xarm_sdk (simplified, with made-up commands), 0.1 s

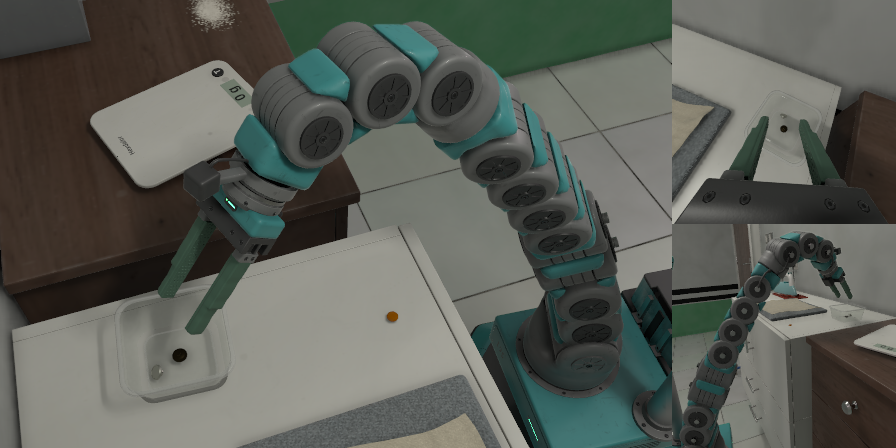R 664 110 921, 61 29 -74, 43 -90 0, 45. Camera 605 546 1566, -14 -61 -78, -97 22 0
arm.set_servo_cartesian([663.6, 110.0, 920.9, 179.8, -42.3, 25.6])
arm.set_gripper_position(474)

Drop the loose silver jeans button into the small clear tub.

arm.set_servo_cartesian([656.4, 106.5, 930.9, 179.8, -42.2, 25.6])
arm.set_gripper_position(846)
